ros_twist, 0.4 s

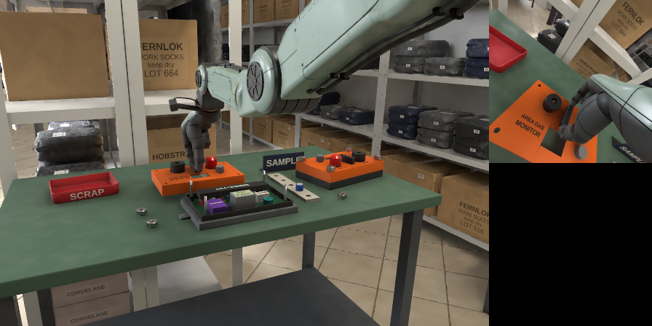R 899 62 70, -1 0 -100, 100 6 -1, 30, tips 20 22 149, 20 89 150, 8 54 76, -13 51 68. Base. Camera -110 280 367, 90 -32 -28, -34 -94 0

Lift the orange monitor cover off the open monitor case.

twist: {linear: {x: 0.000, y: 0.000, z: -0.041}, angular: {x: 0.00, y: 0.00, z: 0.00}}
gripper: {position: 0.015}
thumb: {thumb_x: -0.002, thumb_y: -0.011, thumb_z: 0.003}
index: {index_x: -0.002, index_y: 0.012, index_z: 0.002}
middle: {middle_x: 0.000, middle_y: 0.000, middle_z: 0.000}
ring: {ring_x: 0.000, ring_y: 0.000, ring_z: 0.000}
cmd_vel: {linear: {x: 0.000, y: 0.000}, angular: {z: 0.000}}
